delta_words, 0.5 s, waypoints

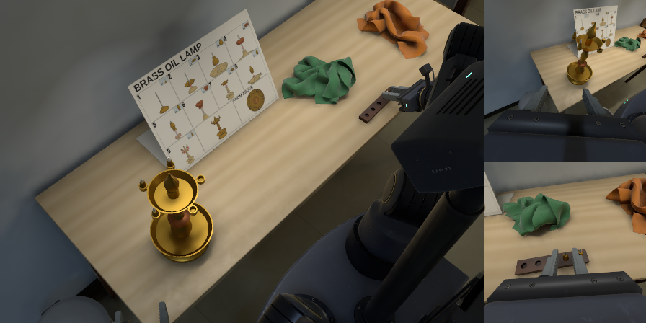R 456 1152 1013, -54 56 63, 76 0 65, 26. L -183 910 264, -17 58 80, 98 0 21, 69. Base. Camera 1199, 0 84 55, 100 0 0

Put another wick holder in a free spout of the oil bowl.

R left 5 down 15 away 7 tipaway 0 close 26 L right 0 B500500500
